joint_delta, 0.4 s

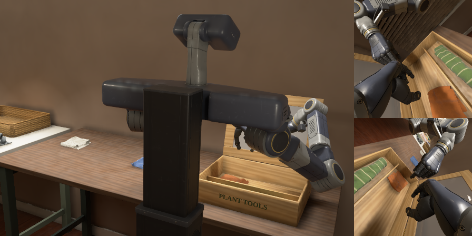R joints 36 60 -43 79 80 -94 -67, 547 -158 1035, 23 8 -97, -2 100 8, 18, tips 15 24 124, 15 70 125, 7 43 74, -10 40 66, -21 39 59. L joints 16 66 -56 81 74 -81 -41, 519 -27 1025, 17 0 -99, 0 100 0, 26, tips 15 -18 125, 15 -75 125, 6 -44 74, -10 -40 66, -21 -39 60. Torso joints 605. Base. Camera -944 -433 1538, 86 44 -25, 46 -89 2

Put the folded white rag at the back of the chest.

R499500499501499501502501t500500501i500500500m500500500r500500499l500500500 L503499501502501499499501t500500500i500500500m500500500r500500500l500500500 B501519500
